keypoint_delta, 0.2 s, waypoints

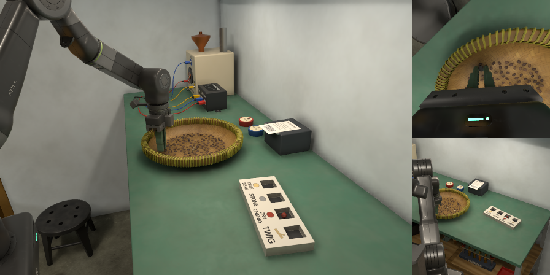R -171 440 898, -2 100 -6, 24 6 97, 11. Camera 467, -2 42 91, 100 5 0

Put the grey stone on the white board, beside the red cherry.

R509473490501501507500500498
